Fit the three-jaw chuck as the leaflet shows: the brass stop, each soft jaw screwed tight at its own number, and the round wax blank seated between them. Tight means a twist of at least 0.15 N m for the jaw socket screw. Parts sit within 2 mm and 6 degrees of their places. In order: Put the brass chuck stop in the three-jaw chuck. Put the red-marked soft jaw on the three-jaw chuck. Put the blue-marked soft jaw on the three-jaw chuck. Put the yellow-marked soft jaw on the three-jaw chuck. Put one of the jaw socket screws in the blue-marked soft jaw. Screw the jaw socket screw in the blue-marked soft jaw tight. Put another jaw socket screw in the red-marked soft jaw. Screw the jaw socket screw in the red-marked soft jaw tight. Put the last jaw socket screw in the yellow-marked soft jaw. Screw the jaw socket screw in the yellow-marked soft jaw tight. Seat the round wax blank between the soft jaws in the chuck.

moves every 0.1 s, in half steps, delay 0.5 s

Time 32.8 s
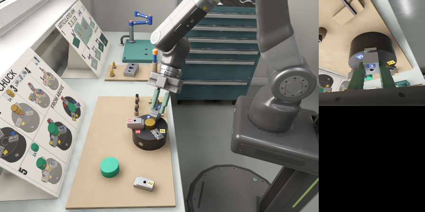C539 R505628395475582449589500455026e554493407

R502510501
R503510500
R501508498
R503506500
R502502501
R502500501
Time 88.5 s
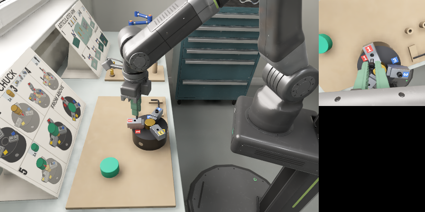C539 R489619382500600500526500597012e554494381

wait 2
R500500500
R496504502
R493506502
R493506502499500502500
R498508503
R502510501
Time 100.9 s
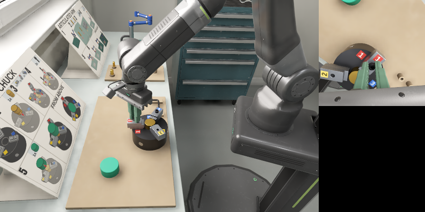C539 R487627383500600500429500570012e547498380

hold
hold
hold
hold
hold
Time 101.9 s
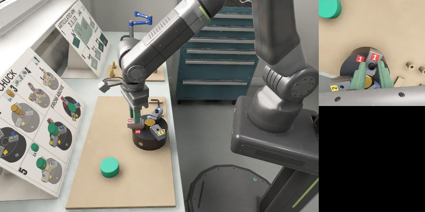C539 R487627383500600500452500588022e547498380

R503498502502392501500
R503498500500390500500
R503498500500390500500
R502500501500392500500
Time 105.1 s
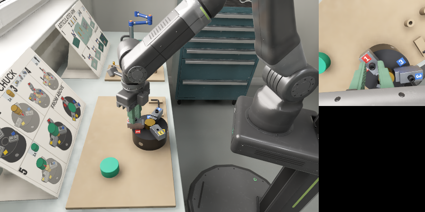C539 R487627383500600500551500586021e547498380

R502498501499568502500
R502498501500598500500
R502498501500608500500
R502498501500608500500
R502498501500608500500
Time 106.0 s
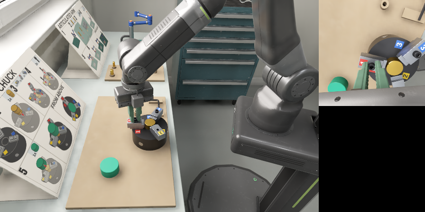C539 R487628383500600500595500530012e547498380

R502498501500610500500
R502498501500610500500
R502498501500610500500
R502498501500608500500
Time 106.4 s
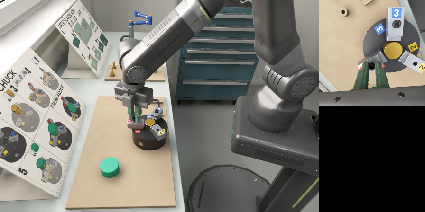C539 R487628383500600500588500452012e547498380

R503498500500608500500
R503498500500610500500
R503498500500610500500
R503498500500610500500
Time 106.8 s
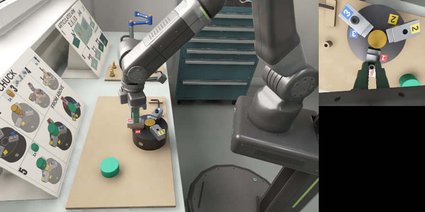C539 R487628383500600500526500403012e547498380

R503498500500608500500
R503498500500608500500
R503498500500610500500
R503498500500610500500
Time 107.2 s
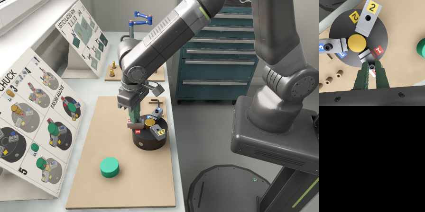C539 R487628383500600500448500415012e547498380

R503498500500608500500
R503498500500608500500
R503498500499610502500
R502498501499610502500
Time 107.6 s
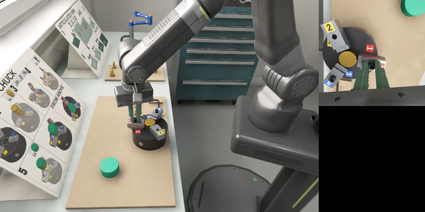C539 R487628383500600500402500478012e547498380

R502498501500586500500
R502498501500542500500
hold
hold
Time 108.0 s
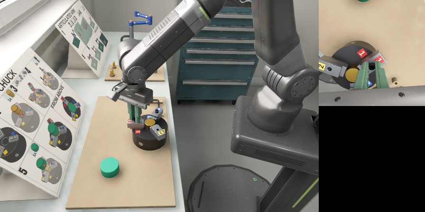C539 R487628383500600500417500555012e547498380

hold
hold
hold
R502496501
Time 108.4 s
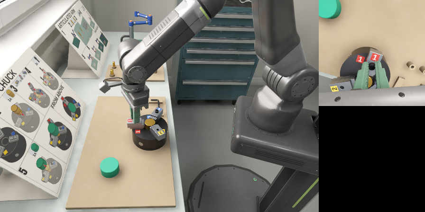C539 R487628383500600500453500588012e547498380

hold
hold
R502496501500500500510
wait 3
R503498500500476500500
R503498500500434500500
R503498500500402500500
R502500501500392500500
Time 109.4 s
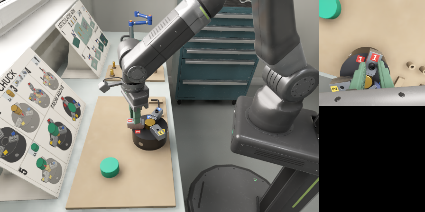C539 R487627383500600500453500588022e547498380

R502500501500392500500
R502498501500392500500
R503498500499390502500
R503498500499390502500
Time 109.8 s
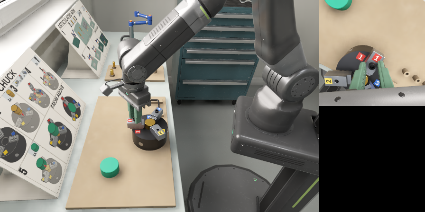C539 R487627383500600500428500569022e547498380

R503498502500392500500
R503498502500392500500
R502500501500392500500
R502498501500390500500
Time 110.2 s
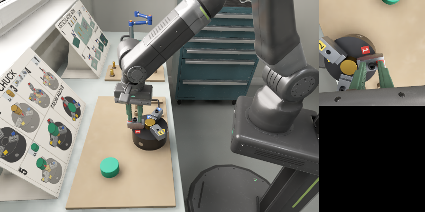C539 R487627383500600500400500496022e547498380

R503498500500390500500
R503498500500392500500
R502498501500392500500
R502498501500390500500
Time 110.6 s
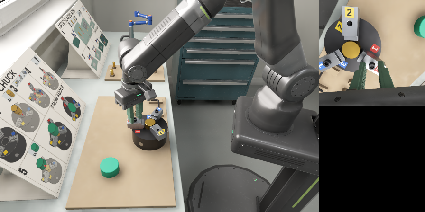C539 R487627383500600500434500425022e547498380

R502498501500390500500
R503500500502392501500
R502500501500392503500
R502498501500392500500
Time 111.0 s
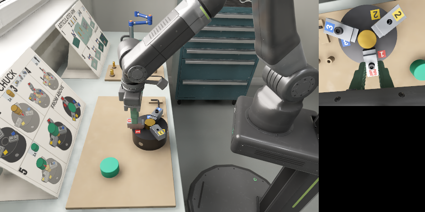C539 R487627383500600500508500400022e547498380

R503498502500392500500
R503498500500390500500
R503498500500390500500
R502498501500392500500
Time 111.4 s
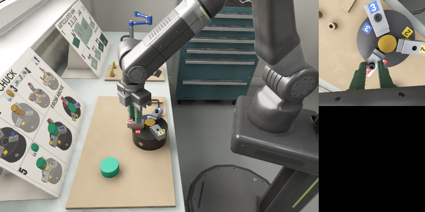C539 R487628383500600500578500437022e547498380

R502498501500392500500
R502498501500390500500
R503498500500414500500
R503498500499458502500
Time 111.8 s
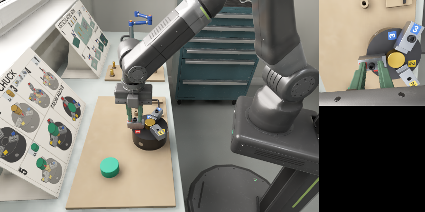C539 R487627383500600500599500513022e547498380

hold
R503498502500500500500
R503500502500500500478
R502500501
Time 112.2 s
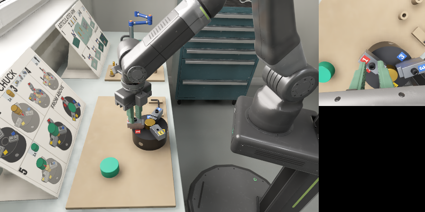C539 R487627383500600500561500579022e547498380

hold
hold
hold
hold
R502498501500526500500
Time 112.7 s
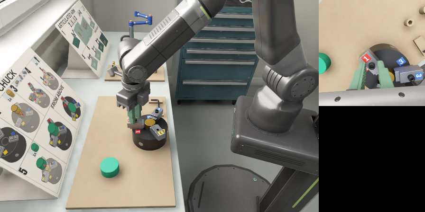C539 R487627383500600500552500585022e547498380

R502498501500568500500
R502498501500598500500
R503498500500606500500
R503498500500608500500
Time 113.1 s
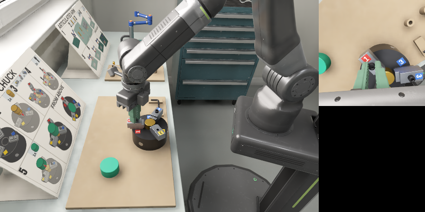C539 R487628383500600500552500585012e547498380

R503498500500610500500
R503498500500610500500
R502498501500608500500
R502498501500608500500
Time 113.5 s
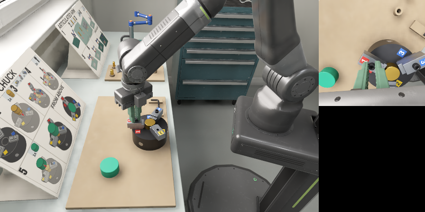C539 R487628383500600500583500556012e547498380

R502498501500610500500
R503498500500610500500
R503498500499608502500
R503498500499608502500
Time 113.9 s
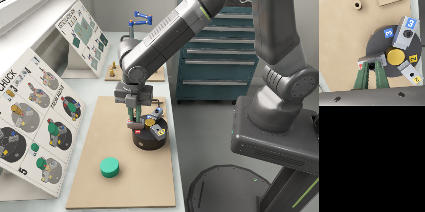C539 R487628383500600500598500479012e547498380

R502498501500610500500
R502498501500610500500
R502498501500610500500
R502498501499608502500
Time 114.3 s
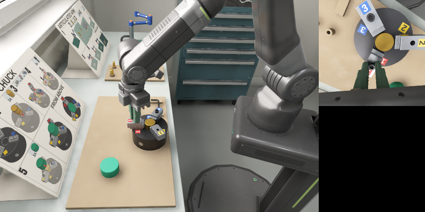C539 R487628383500600500553500415012e547498380

R502498501499608502500
R502498501500610500500
R502498501500610500500
R502498501500608500500
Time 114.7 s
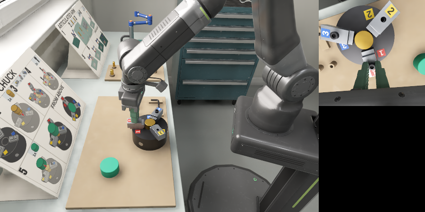C539 R487628383500600500475500403012e547498380

R502498501500608500500
R502498501500610500500
R502498501500610500500
R502498501502608501500
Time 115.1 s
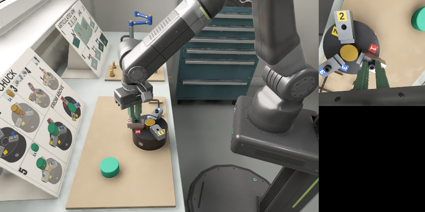C539 R487628383500600500413500451012e547498380

R502498501502608501500
R502498501500586500500
R502498501499542502500
hold
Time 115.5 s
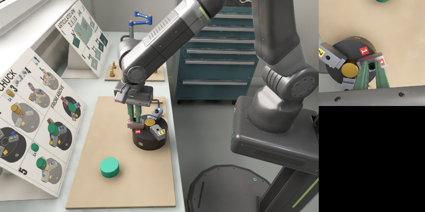C539 R487628383500600500404500529012e547498380

hold
R502498501500500500510
hold
hold
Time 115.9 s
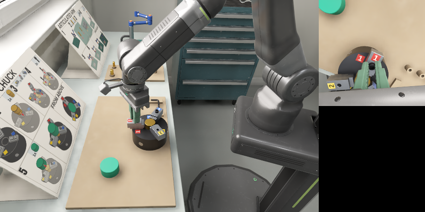C539 R487628383500600500449500586012e547498380

hold
hold
hold
R503498500500492500500
R503500500500454500500
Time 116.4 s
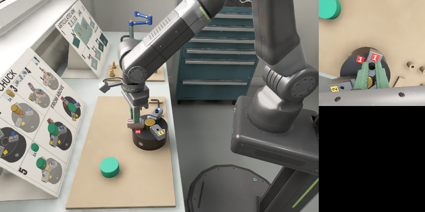C539 R487628383500600500453500588012e547498380

R503500500500412500500
R503498502500392500500
R503498502500388500500
R502498501500386500500
R503498500500386500500
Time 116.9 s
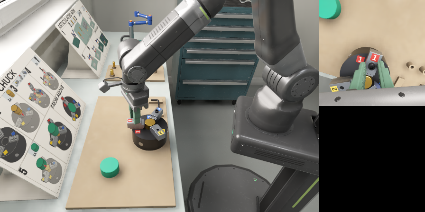C539 R487628383500600500451500587022e547498380

R503498500500386500500
R502498501500386500500
R502498501500388500500
R502498501500388500500
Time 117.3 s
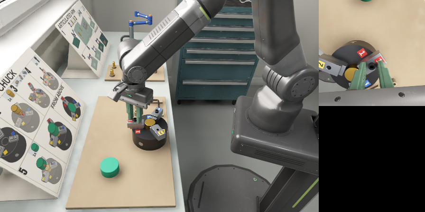C539 R487628383500600500406500533022e547498380

R503500500500386500500
R503500500500386500500
R502498501500386500500
R503498502500388500500
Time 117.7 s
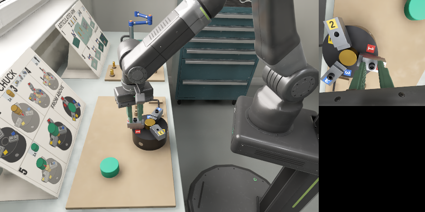C539 R487628383500600500413500451022e547498380

R503498502500388500500
R502498501500386500500
R502498501500386500500
R503498500500386500500
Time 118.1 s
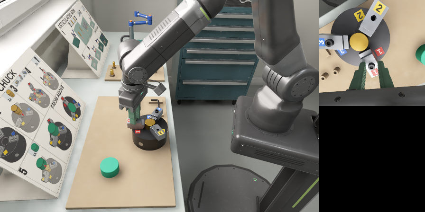C539 R487628383500600500477500403022e547498380

R503498500500386500500
R502498501500394500500
R502500501500434500500
R502500501500476500500
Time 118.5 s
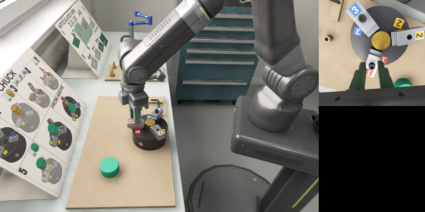C539 R487628383500600500557500418022e547498380

R503498500
R503498500500500500478
hold
R502498501
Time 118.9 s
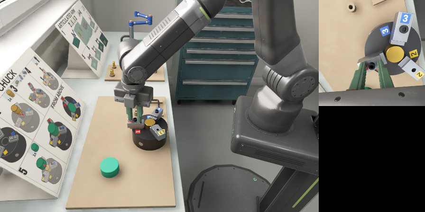C539 R487628383500600500599500486022e547498380

hold
R502498501499508502500
R502498501499546502500
R502498501502584501500
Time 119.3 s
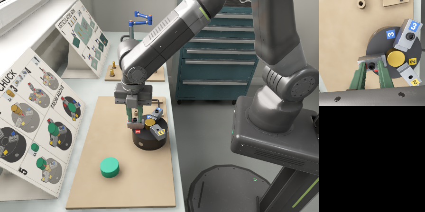C539 R487628383500600500600500497022e547498380

R502498501500604500500
R502498501500608500500
R503498502500608500500
R503498502500608500500
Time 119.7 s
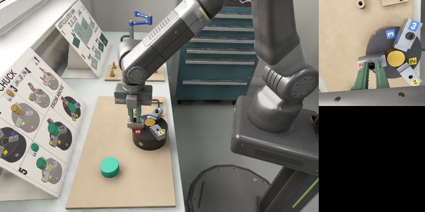C539 R487628383500600500600500495012e547498380

R504498501500608500500
R504498501500608500500
R503498500500608500500
R503498500500608500500
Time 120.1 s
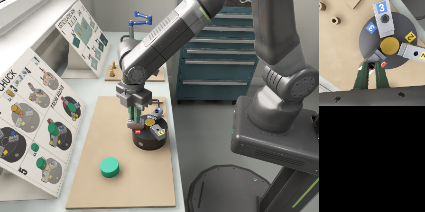C539 R487628383500600500573500432012e547498380

R503498500500608500500
R503498500500608500500
R503498500500608500500
R503498500499608502500
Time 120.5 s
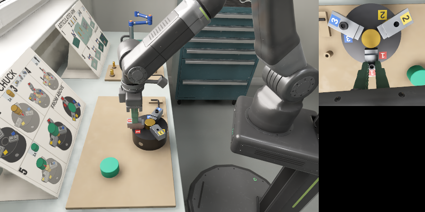C539 R487628383500600500502500400012e547498380

R503498500499608502500
R503498500500608500500
R503498500500608500500
R503498500499608502500
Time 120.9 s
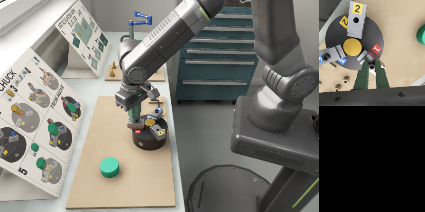C539 R487628383500600500430500429012e547498380

R503498500499608502500
R501498498499602502500
R501498498500564500500
hold
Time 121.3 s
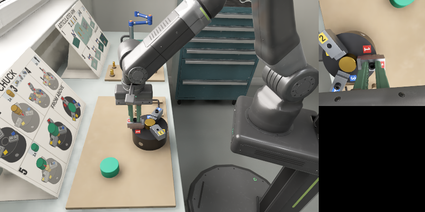C539 R487628383500600500400500501012e547498380

R502498501500504500500
hold
hold
R503498500499500502510
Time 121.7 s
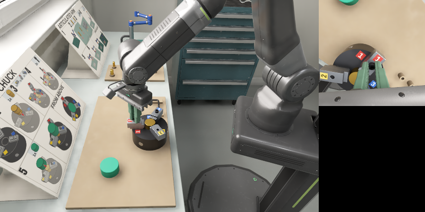C539 R487628383500600500429500571012e547498380

R503498500499500502509
hold
hold
hold
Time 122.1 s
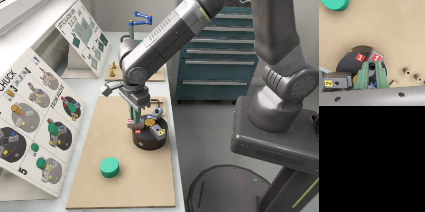C539 R487628383500600501437500578012e547498380

R502498501
hold
hold
hold
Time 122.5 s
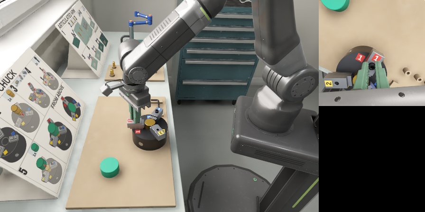C539 R487628383500600500437500578019e547498380

R502476501499498504500
R499458507498492509503
R500464526499468507500
R498488544503442502504
R497504556504424501500
R497508562504416498500
R498510564504416498500
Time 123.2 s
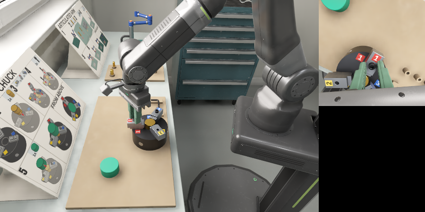C539 R487626383499600500437499578021e548497381

R499510563504416498504
R499510563504414498500
R499510563503414500500
R499510563503414500500
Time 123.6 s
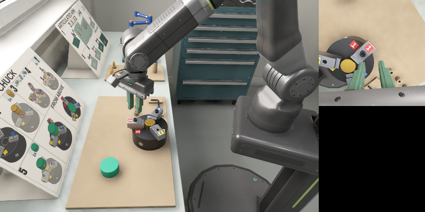C539 R486623391495600500413496549025e551495385

R499510563503414500503
R499510563503414500500
R499510563503414500500
R499510563503414500500
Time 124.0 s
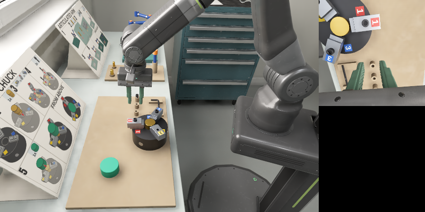C539 R486625404497600500401497489029e547497391

R497510562503414500504
R497510559503420500500
R497510552503428500500
R500520536501450498500
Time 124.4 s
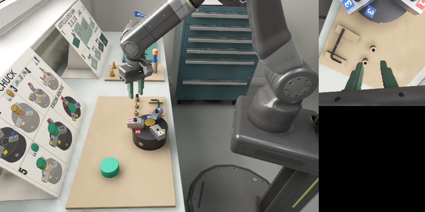C539 R485627418498600500427498432032e544499398

R502526517500474497500
R502520504501490498500
R502506501
hold
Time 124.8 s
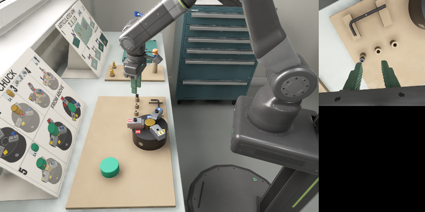C539 R484630431498600500480499402036e541502405

hold
R503514500500500500491
R503530500500500500489
R503536500
